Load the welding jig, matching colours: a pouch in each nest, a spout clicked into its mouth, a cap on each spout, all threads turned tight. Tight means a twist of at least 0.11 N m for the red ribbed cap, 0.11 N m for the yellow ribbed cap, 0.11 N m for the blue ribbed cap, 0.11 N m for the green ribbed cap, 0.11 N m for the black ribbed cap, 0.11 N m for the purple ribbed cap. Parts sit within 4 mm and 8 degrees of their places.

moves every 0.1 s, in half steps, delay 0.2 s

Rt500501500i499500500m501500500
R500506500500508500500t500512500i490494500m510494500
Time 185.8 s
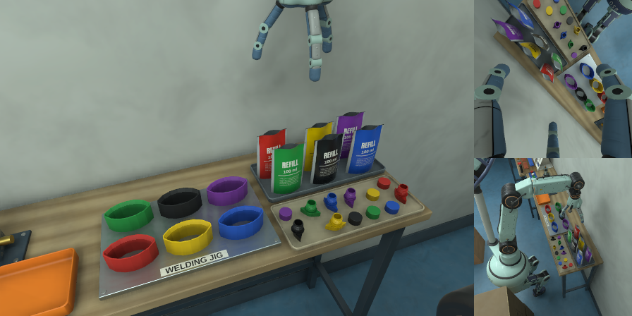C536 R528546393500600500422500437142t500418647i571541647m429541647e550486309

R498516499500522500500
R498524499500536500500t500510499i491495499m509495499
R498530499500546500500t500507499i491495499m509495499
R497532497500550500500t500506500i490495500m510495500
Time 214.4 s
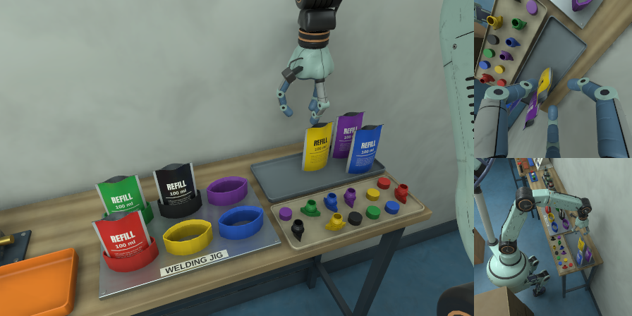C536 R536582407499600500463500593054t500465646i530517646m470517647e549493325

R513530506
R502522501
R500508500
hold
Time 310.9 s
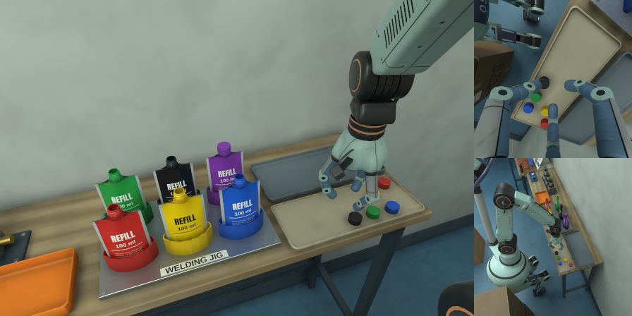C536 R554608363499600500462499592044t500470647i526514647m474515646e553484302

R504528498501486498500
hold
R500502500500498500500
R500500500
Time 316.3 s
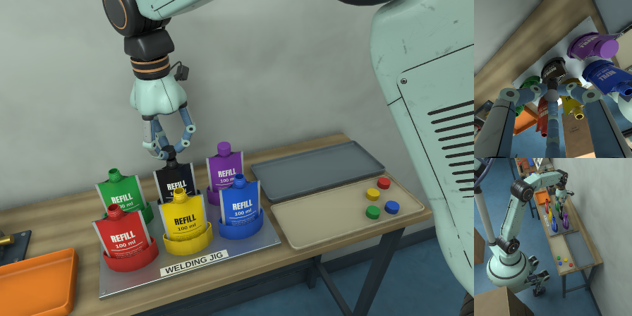C536 R465580374500600501563500422021t500481645i514508645m482510646e527497318

R500516500
R500514500500502500500
R500508500500520500500t499519490i479487486m524483483
R500502500500542500500
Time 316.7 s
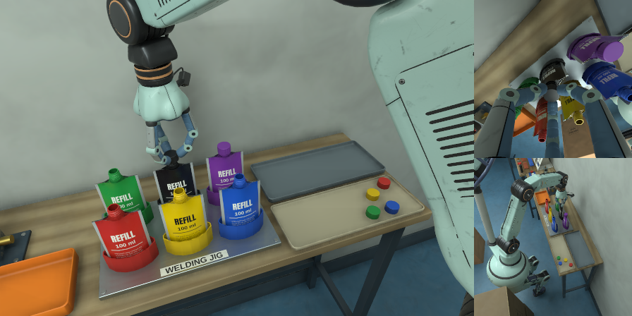C536 R465583374500600500564500423021t500481645i513508645m482510646e527497318

R500502500500572500500
R500502500500596500500
R500502500500606500500
R500502500498610499500
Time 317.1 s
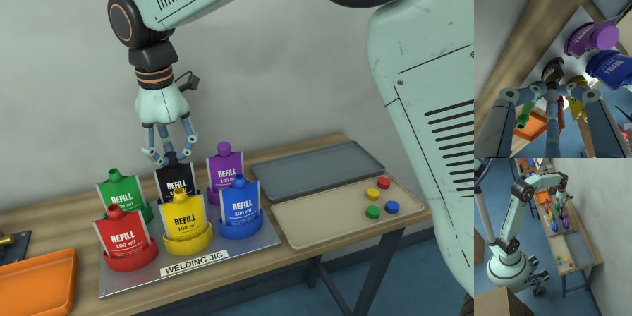C536 R465584374500600501545501411021t500481645i513508645m482510646e527497318

R500504500498612499500
R500504500500612500500
R500502500500612500500
R502502501500612500500
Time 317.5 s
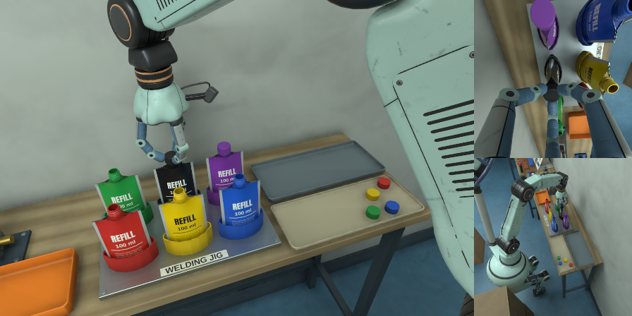C536 R465584374500600500459500409021t500481645i513508645m482510645e527497318

R502504501500610500500
R500504500500610500500t499520490i480487487
R501504498500610500500
R503504500500612500500
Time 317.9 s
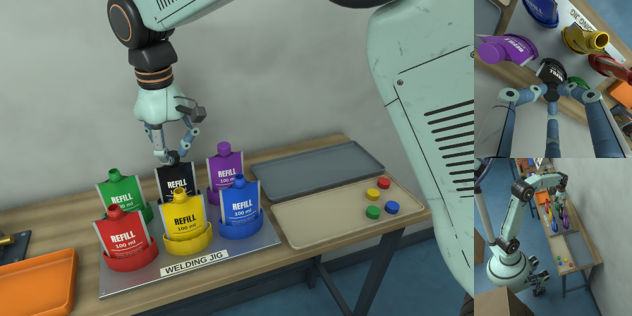C536 R465584374500600501405500470021t500481645i513508645m482510645e527497318

R502504501500612500500
R502504501500610500500
R502504501500610500500
R502504501500610500500
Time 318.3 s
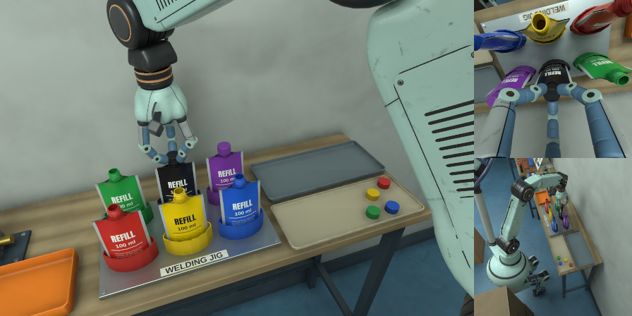C536 R465584374500600501408500540021t500481645i514507645m482510645e527497318

R502506501500612500500
R500506500500612500500
R501504498500612500500
R503504500500612500500
